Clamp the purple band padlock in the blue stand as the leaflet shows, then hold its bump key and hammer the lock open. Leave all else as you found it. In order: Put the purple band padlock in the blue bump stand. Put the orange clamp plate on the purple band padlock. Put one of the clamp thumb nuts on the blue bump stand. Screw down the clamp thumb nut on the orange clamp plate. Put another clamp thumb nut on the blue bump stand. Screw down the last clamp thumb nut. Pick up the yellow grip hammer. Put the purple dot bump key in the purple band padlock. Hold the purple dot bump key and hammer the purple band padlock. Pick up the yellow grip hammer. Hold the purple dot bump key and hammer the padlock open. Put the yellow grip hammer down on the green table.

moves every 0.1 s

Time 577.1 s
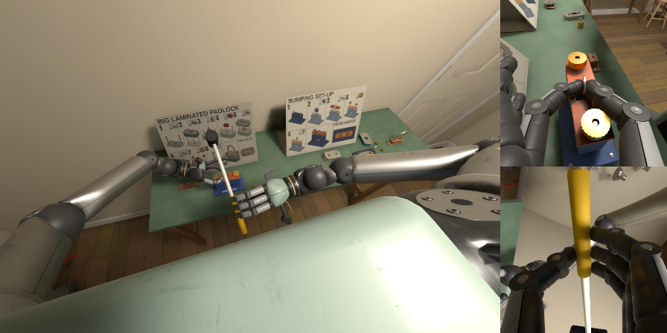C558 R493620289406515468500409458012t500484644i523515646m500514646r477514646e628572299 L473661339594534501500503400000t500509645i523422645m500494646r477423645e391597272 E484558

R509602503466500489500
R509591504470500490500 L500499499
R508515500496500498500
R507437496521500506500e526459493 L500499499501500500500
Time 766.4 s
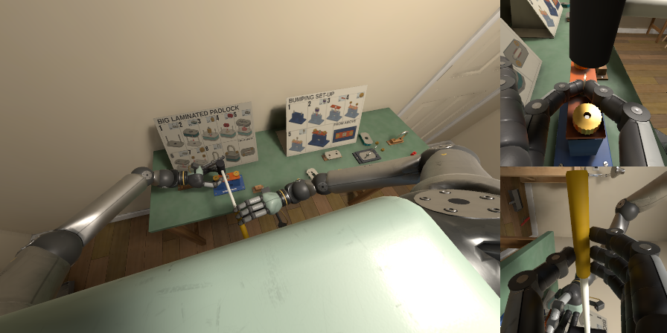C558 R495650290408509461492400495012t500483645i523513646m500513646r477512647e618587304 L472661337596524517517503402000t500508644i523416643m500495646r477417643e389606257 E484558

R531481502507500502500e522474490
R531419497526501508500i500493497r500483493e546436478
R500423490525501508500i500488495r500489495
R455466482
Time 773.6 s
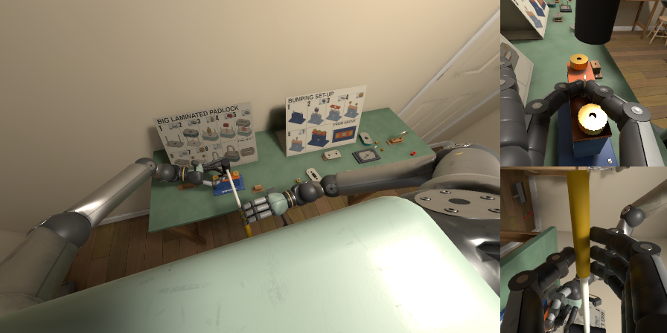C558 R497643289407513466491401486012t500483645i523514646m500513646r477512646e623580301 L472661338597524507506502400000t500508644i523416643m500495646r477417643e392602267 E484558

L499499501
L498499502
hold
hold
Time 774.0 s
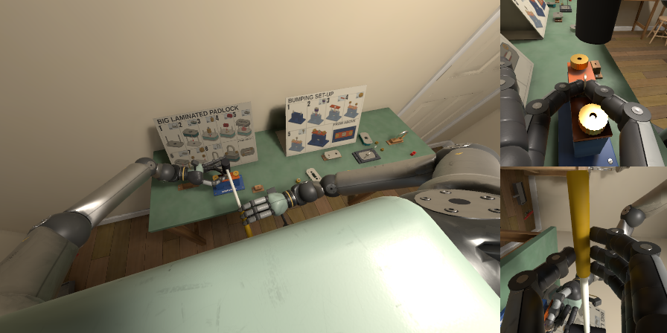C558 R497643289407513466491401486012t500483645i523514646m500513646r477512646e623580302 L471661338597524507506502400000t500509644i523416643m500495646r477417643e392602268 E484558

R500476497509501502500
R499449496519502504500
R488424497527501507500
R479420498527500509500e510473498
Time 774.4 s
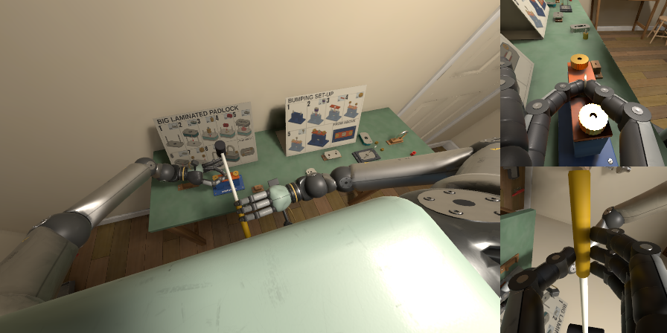C558 R494618289405515472498409458012t500483645i523514646m500513646r477512646e628571298 L471661338597524507506502400000t500509644i523416643m500496646r477417643e391602268 E484558

R484475496508500503500
R497548496484500495500
R507588502471500491500i500490496r500488495
R513600509467500489500
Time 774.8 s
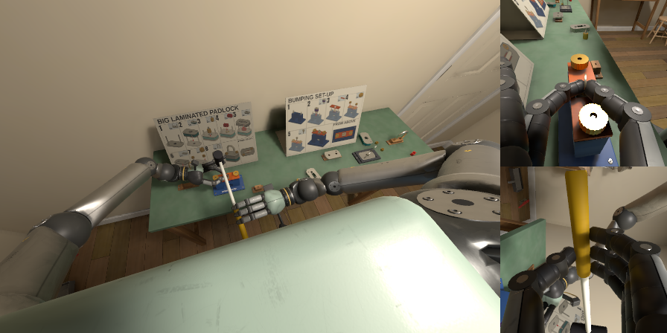C558 R493639289406515468491402481012t500483645i523514646m500513646r477513646e624577302 L471661338597524507506502400000t500509644i523416643m500496646r477417643e392602268 E484558

R515594511470500489500e470541511
R517525505493500497500e498502502
R519443497519500506500i500493497r500484494e532456486
R516416492527500508500 Lm500530480
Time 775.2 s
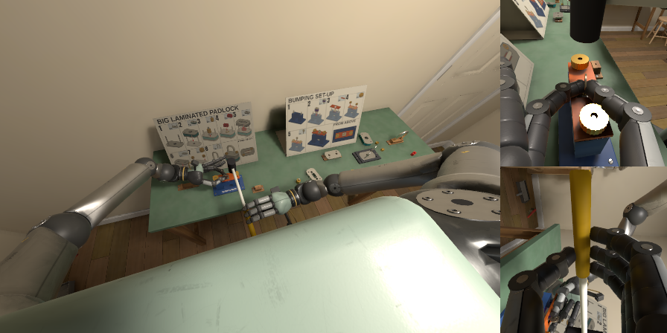C558 R501639290406515468491402480012t500484644i523514646m500513646r477512646e624578301 L472661338597524507506502400000t500509644i523416643m500496646r477417643e392602267 E484558

R499470492510500502500i500487496r500490497
R484526495492500497500
R484531499489500497500 Lt500478488
R494510500
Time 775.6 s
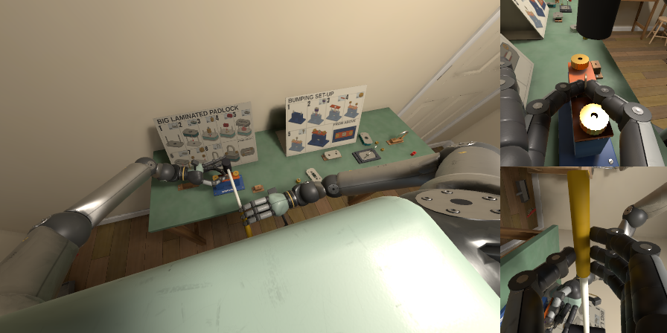C558 R497643289407515468489402485012t500483645i523514646m500513646r477512647e624579301 L472661338597523506506502400000t500509644i523416643m500496646r477417643e392602267 E484558

hold
hold
hold
hold
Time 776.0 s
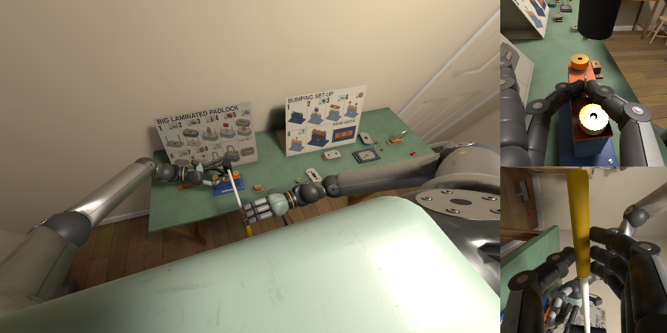C558 R497643289407515468489402485012t500483645i523514646m500513646r477512647e623579301 L471661338597524507506502400000t500509644i523416643m500496646r477417643e392602268 E484558

R498500501
hold
hold
R500495499502500501500
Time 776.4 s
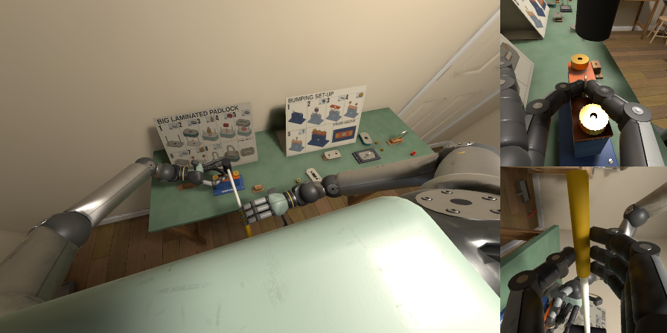C558 R497643289407515468489402485012t500483645i523514646m500513646r477512647e623579302 L471661338597524507506502400000t500509644i523415643m500496646r477417643e392602268 E484558

R501476498507499505500
R500453497514499510500
R489429497522499512500
R479427497524500510500
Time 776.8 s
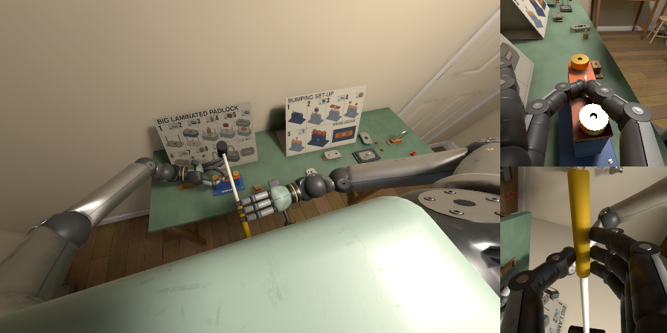C558 R494620289405510470502408462012t500483645i523514646m500513646r477512647e628572299 L471661338597524507506502400000t500509644i523415643m500496646r477417643e392602268 E484558

R485483496506500502500e495500507
R497550497484500495500i500489496m500487494r500489495e483525513
R507587504472500491500r500487494e475540513
R512597510468500490500e471545511
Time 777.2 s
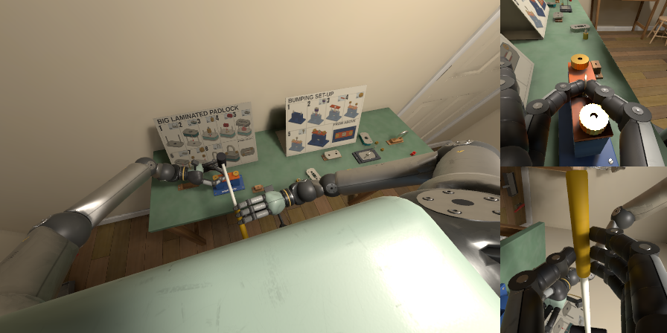C558 R494642289406510467494401485012t500483645i523514646m500513646r477512647e623579302 L471661338597524507506502400000t500509644i523415643m500496646r477417643e392602268 E484558

R514594512469500489500
R515530505490500496500r500489495
R518450497517500504500i500495498r500480492
R518414492528500508500
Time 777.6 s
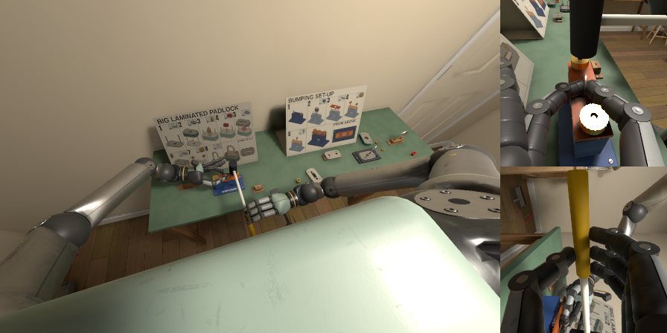C558 R502643291406511467494401487011t500483645i523515647m500513646r477511646e622581302 L472661338597523507506502400000t500509644i523415643m500496646r477417643e392602267 E484558

R503455492514500504500i500489496m500488495r500489496
R485513494495500498500i500487495r500491497
R483527498491500497500
Rr500489495
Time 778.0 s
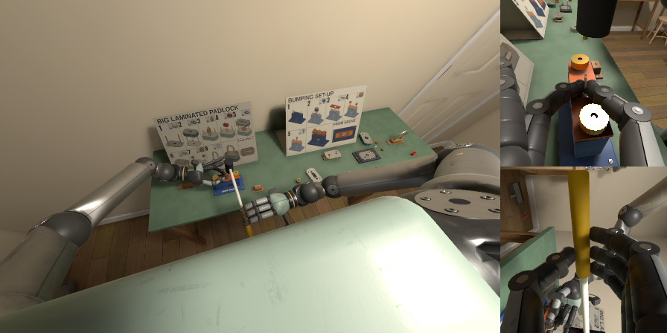C558 R498643289406511467493401487011t500483645i523514646m500513646r477512646e623580301 L472661338597523506506502400000t500509644i523415643m500496646r477417643e392602267 E484558

R499501499
Lm500529481
hold
hold
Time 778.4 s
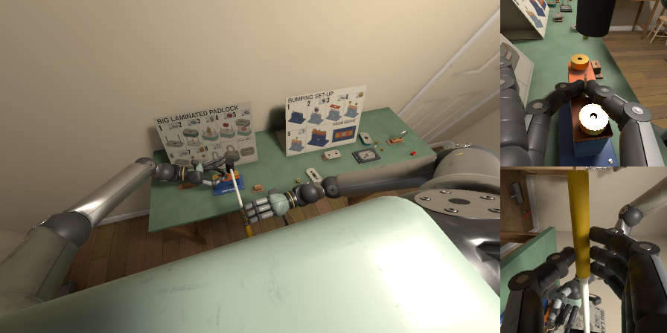C558 R498643289406511467493401487011t500483645i523514646m500513646r477512646e623580301 L471661338597524507506502400000t500509644i523415643m500496646r477417643e392602268 E484558

L499499498500495500500
L499499496500490500500
R499499498501500501500 L499499496500492500500
hold
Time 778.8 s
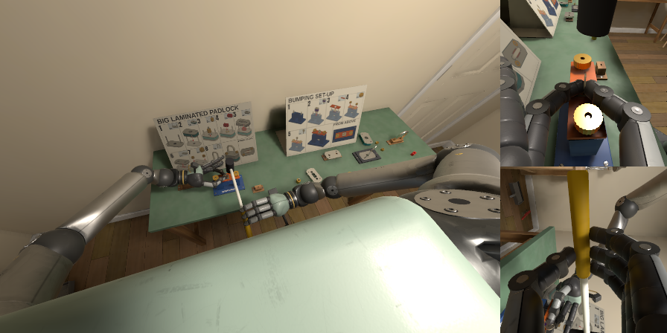C558 R498643289406510467494401487011t500483645i523514646m500513646r477512646e623580301 L472661338596524517517502401000t500508644i523415643m500495646r477417643e389606259 E484558

hold
hold
Lt500484491i500497498m500523486r500496497
Lt500494497i500499499m500509496r500498499
Lt500501500i500499500m500500501r500499500
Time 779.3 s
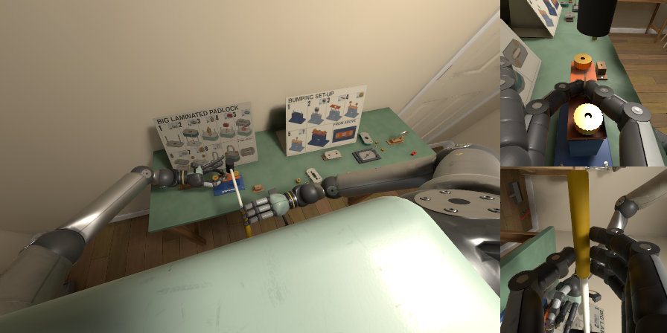C558 R498643289406510467494401487011t500483645i523514646m500513646r477512646e623580301 L471661338596524517517502401000t500509644i523416643m500495647r477417644e389606258 E484558

Lm500500499
R500499499r500490496 Lt500501500m500500499
Lm500500499
Lt500503500i500497498m500497500r500497498
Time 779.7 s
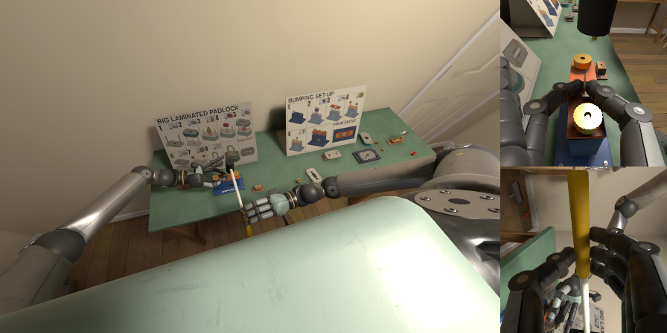C558 R498643289406510467494401487011t500483645i523514646m500513646r477512646e623580301 L471661337596524517517502401000t500511645i523415643m500493647r477416643e389606258 E484558

Lt500507500i500492495m500492500r500492495
Lt500508500i500489493r500487491
Lt500508500i500491493m500495500r500487491
L500499498501499500500t500506500i500494496r500491493
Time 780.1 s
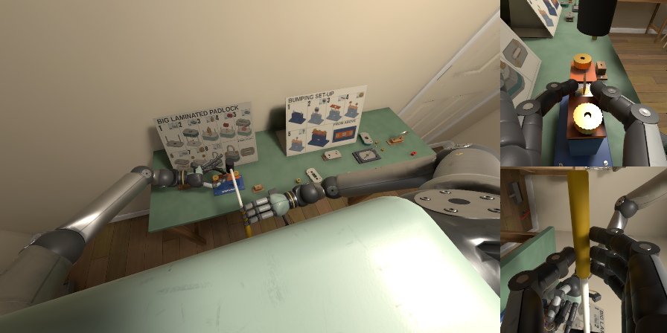C558 R498643289406510467494401487011t500483645i523514646m500513646r477512646e623580301 L471661337596524517516502401014t500518645i523406637m500486647r477405636e389606258 E484558

L501500496501491500500i500496496r500495495
L501500495500483502500r500496496e492514458
L501497496498487510500t500500501i500493494r500497497
L502495499496495516500t500501501
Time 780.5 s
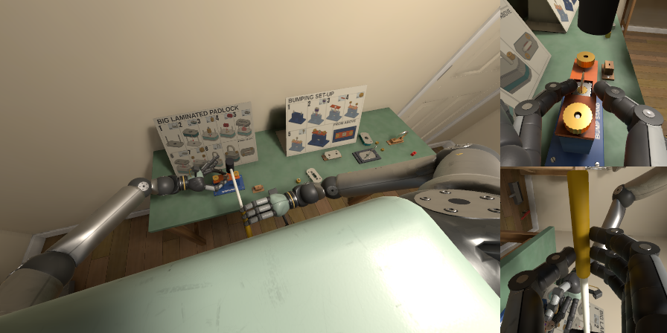C558 R498643289406510467494401487011t500483645i523514646m500513646r477512646e623580301 L472661337590530531532503405018t500521645i523402633m500485647r477402633e386609246 E484558

L502496501497498512500t500498499m500505498
L501499501499499505500t500492497i500503502m500513495r500498499
Lt500498500i500499499m500499500r500496497
Lt500497501
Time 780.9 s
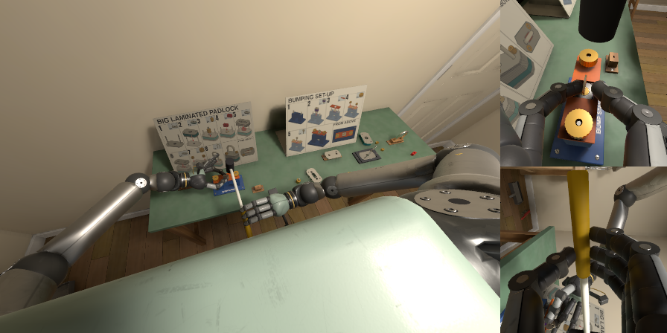C558 R498643289406510467494401487011t500483645i523514646m500513646r477512646e623580301 L472661337586541531533504406008t500518644i523400631m500492644r477400631e384607246 E484558

Lt500498500i500499499m500502500r500499499
Lt500493497i500505505m500511495r500503502
L501499499t500492497i500506505m500513495r500506505
L502499499t500500501i500498498m500493502r500496496
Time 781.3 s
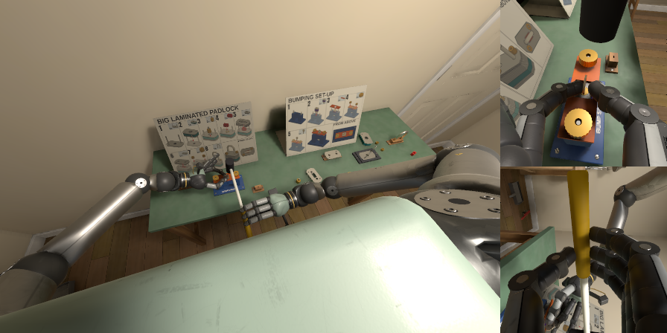C558 R498643289406510467494401487011t500483645i523514646m500513646r477512646e623580301 L472661337586541532533504406001t500513643i523402633m500494644r477404635e384608247 E484558

Lm500490504r500492493
Lm500489504r500492493
Lm500496501r500496496
Lm500500499r500498498
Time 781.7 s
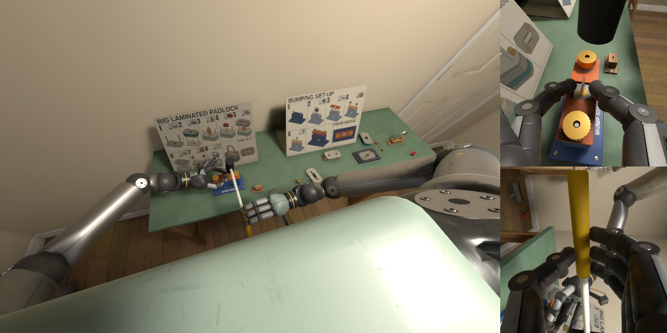C558 R498643289406510467494401487011t500483645i523514646m500513646r477512646e623580301 L473661337586541532533504406013t500515645i523398629m500484647r477399630e384608247 E484558

Lm500502499r500498498
Ri500487494r500491497 Lm500501500r500497498
L500500500r500496497
Lr500498498
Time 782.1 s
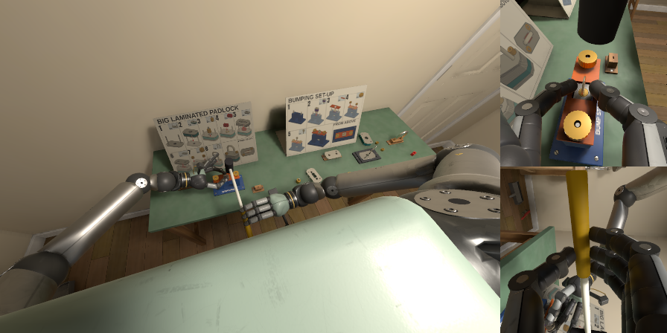C558 R498643289406510467494401487011t500483645i523513646m500513646r477513646e623580301 L473661337586541532533504406012t500515645i523397629m500485647r477398630e385608247 E484558

L501499499
Lt500501500
Lr500498498
hold
Lt500497500m500503500r500498498
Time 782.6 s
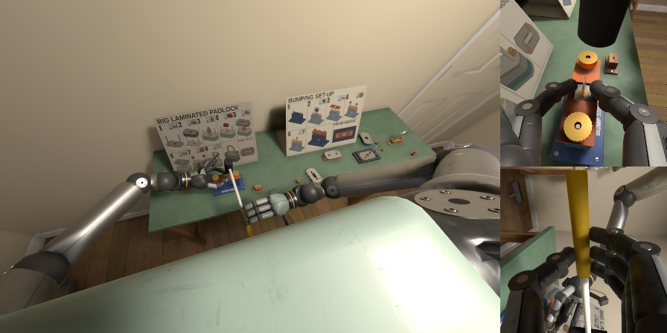C558 R498643289406510467494401487011t500483645i523513646m500513646r477513646e623580301 L473661337586541532533504406012t500516645i523397629m500485647r477399631e385608247 E484558

Lt500495500m500505500
Lm500505500
Lt500495500m500505500
Lt500495500m500505500
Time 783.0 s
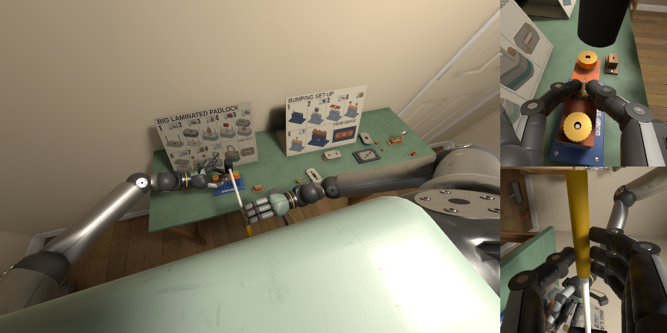C558 R498643289406510467494401487011t500483645i523513646m500513646r477513646e623580301 L473661337586541532533504406002t500511645i523397629m500491647r477400631e385608247 E484558

Lt500495500m500505500
Lt500498499m500505498
Lt500490495i500503503m500517491r500500499
Lt500482490i500505504m500528482r500503502
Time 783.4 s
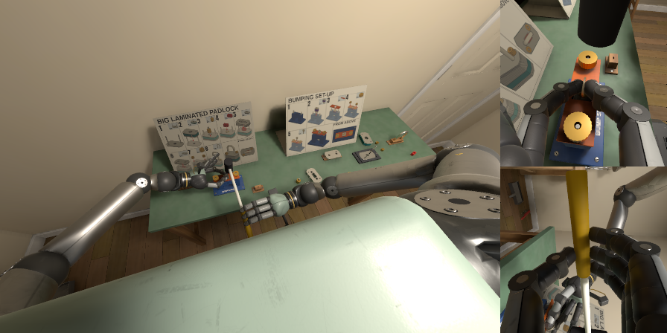C558 R498643289406510467494401487011t500483645i523513646m500513646r477513646e623580301 L473661337586541532533504406000t500508645i523399630m500494646r477402633e385608247 E484558

Lt500479488i500506505m500531479r500506504
Lt500479488i500506505m500531479r500505504
L499499499i500506505m500531480r500503502
Li500507505r500501501
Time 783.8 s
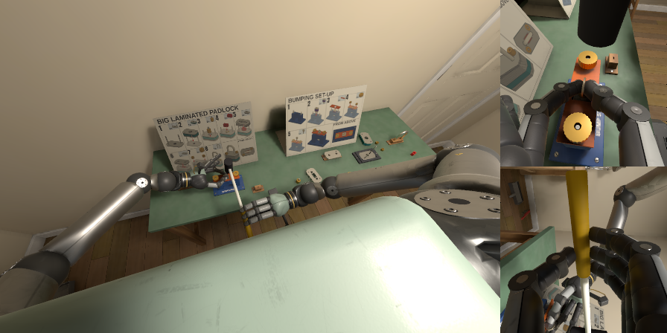C558 R498643289406510467494401487011t500483645i523513646m500513646r477513646e623580301 L473661337586541531533504406000t500508644i523406636m500494646r477410639e385608247 E484558

Li500507504r500501501
L499499499500499500500i500507504r500502502
L499499499500502500500i500507504r500502501
L499499500500511500500i500507504
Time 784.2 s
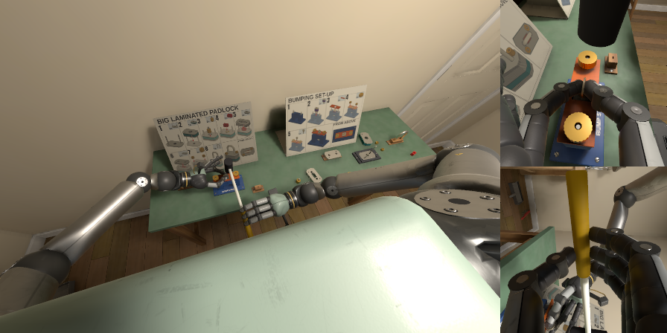C558 R498643289406510467494401487011t500483645i523513646m500513646r477513646e623580301 L473661337587541529530504405000t500507644i523414641m500494646r477412641e385608248 E484558

L499499501500515500500i500507504r500501501
L499499501i500507503r500503502
hold
Lr500501500
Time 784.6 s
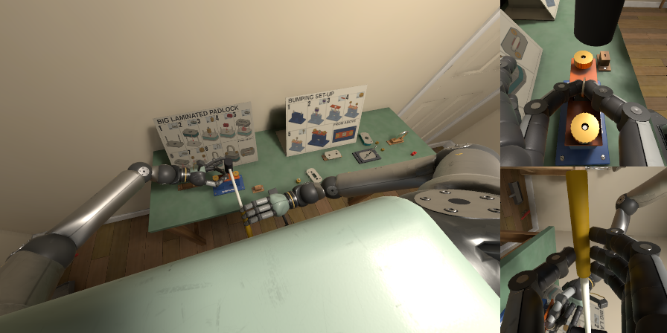C558 R498643289406510467494401487011t500483645i523513646m500513646r477513646e623580301 L473661337589541519519504402000t500507644i523422645m500494646r477414642e386605255 E484558

hold
R500488499504499500500 Lr500501500
R502465498512497501500 Lr500503502
R494439497521496503500e514467497 Lr500505502
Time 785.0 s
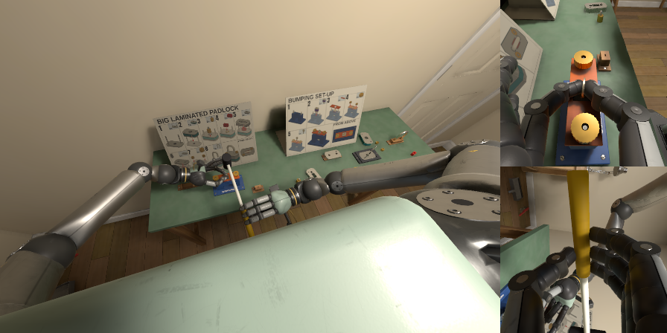C558 R498633288407514466495403476011t500483645i523514646m500513646r477512646e625576300 L473661337589541519519504402000t500508644i523423645m500494646r477416643e386605255 E484558

R475415497529498507500e509469501
R469437495521499507500
R484508493498500500500 Lr500503501
R501567497479500493500i500489496m500489496r500488496
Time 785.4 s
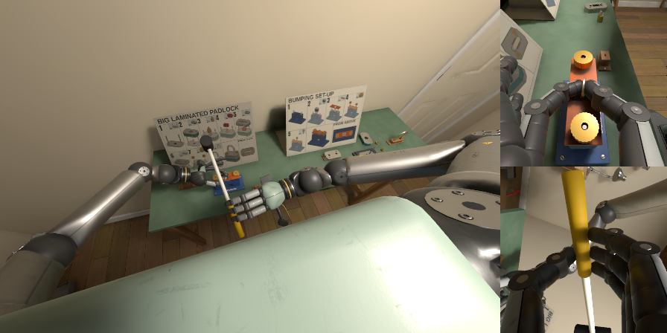C558 R490622287407515466498407463011t500483645i523513646m500513646r477513647e626571303 L473661338589541519519504402000t500507644i523423645m500494646r477421644e387605256 E484558

R516594506470500490500
R522597512468500490500e474539509
R525574511476500492500e480528506 L499499499500504500500
R527497504501500500500e513484493 L500500501500515500500
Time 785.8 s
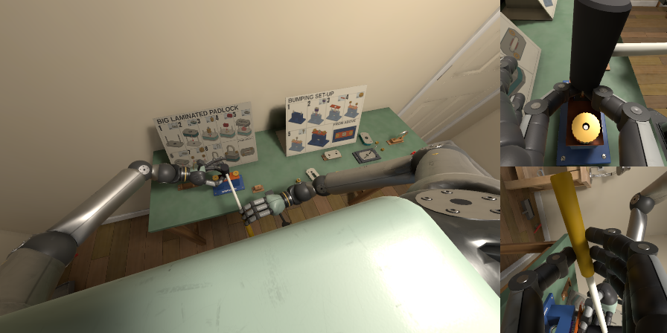C558 R499655291409512461487401499012t500484644i523510645m500513646r477517648e617586305 L473661337590541515514504401000t500507644i523423645m500494646r477422645e387604257 E484558

R529429499523501506500i500493497m500488495r500483493 L501500502500525500500
R519425495524501507500 L500499503500524500500
R492485492505500501500i500486495r500491496 L500499502500513500500
R474531493490499497500 L499499501500504501500
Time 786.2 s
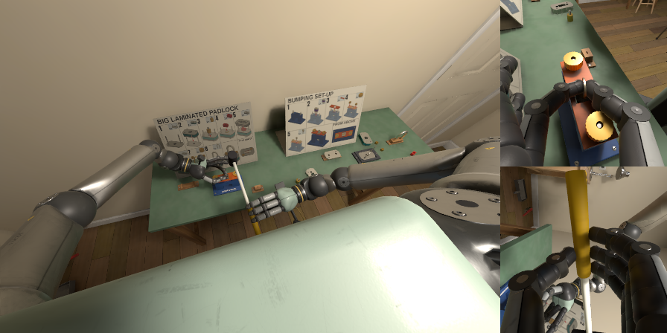C558 R502638290408515464492402480012t500483645i523514646m500513646r477512647e627571299 L472661339591541491489504401000t500508644i523423645m500495646r477422645e395595278 E484558

R478528495491499497500
R492508498497500499500
Lm500529482
hold
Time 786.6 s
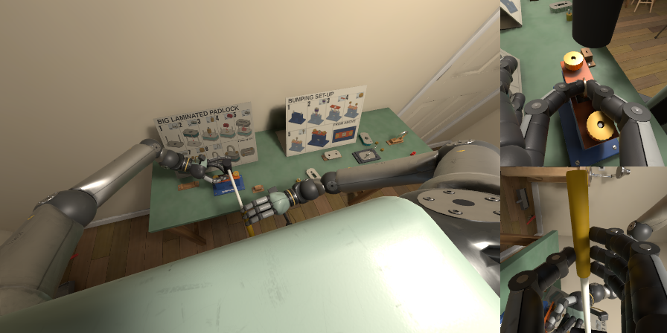C558 R499643289408514463490401486012t500483645i523513646m500513646r477513647e623578302 L473661338591541491488504401000t500509644i523423645m500495646r477422645e396595279 E484558

R500500499
hold
hold
hold
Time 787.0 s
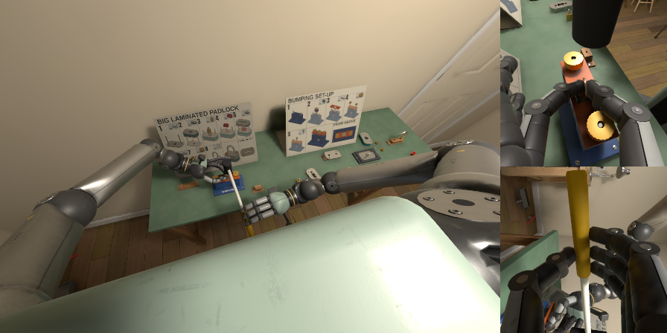C558 R499643289408514463490401486012t500483645i523513646m500513646r477513647e623578302 L473661338591541491488504401000t500509644i523423645m500495646r477422645e396595279 E484558

L500500496500488499500
L500500495501476499500
L499500493501470500500e474532427
L499499493500470500500
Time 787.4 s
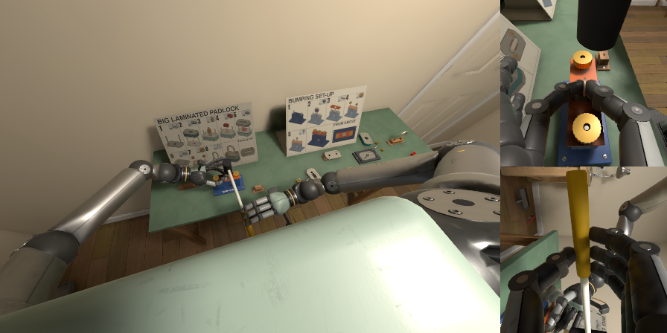C558 R499643289408514463490401486012t500483645i523513646m500513646r477513647e623578302 L473661338589541522522504403000t500508644i523423645m500495646r477422645e388605257 E484558

L499499497500486500500
L499499500500505499500
R500500501 L499499501500509499500m500531479
hold
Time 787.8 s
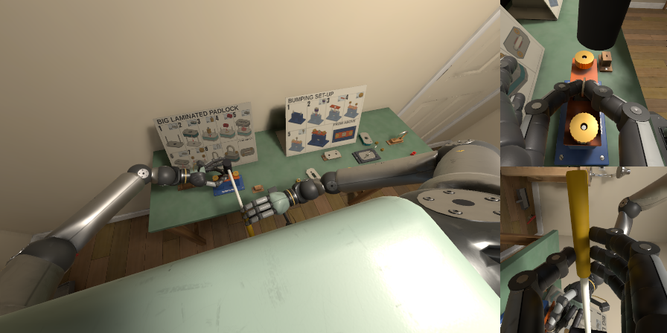C558 R499643289408514463490401486012t500483645i523514646m500513646r477513647e623578302 L473661337589541521521504402000t500508644i523423645m500495646r477422645e386606253 E484558

Ri500487495r500489495 L499499499500501500500
hold
hold
R500476499508501504500
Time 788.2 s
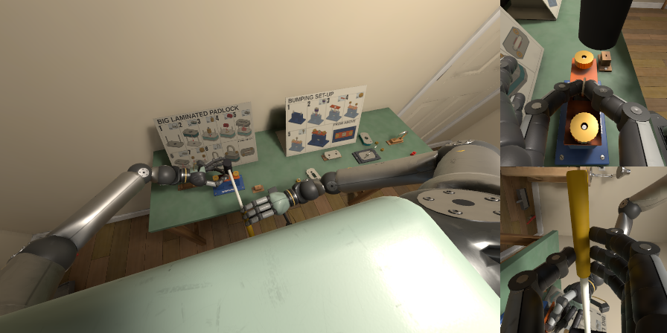C558 R499642289408514463491402485012t500483645i523514646m500513646r477512646e623578302 L473661338589541520521504402000t500508644i523423645m500495646r477422645e386606255 E484558

R497450498516501507500
R482425497524501509500
R471423496526500509500e505479503
R479478494508500503500
